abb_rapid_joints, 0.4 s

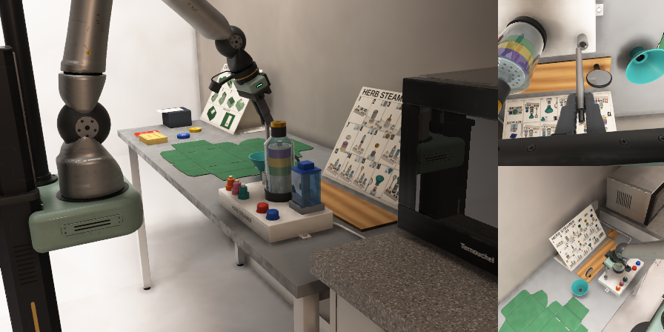R joints 2 6 1 126 -1 24 1, 501 -9 227, 41 -1 -91, 2 100 0, 11. Torso joints 540. Base. Camera -117 -1217 491, 40 87 -28, 90 -43 -4
MoveAbsJ [1.9,6.1,1.0,126.1,-0.9,23.6,1.1], vmax, fine, tool0;
g_MoveTo 10.6;
Set_torso [540.5];
Set_base [0.0,0.0,0.0];

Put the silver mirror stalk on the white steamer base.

MoveAbsJ [0.9,5.4,1.2,126.9,-1.9,23.8,3.3], vmax, fine, tool0;
g_MoveTo 0.0;
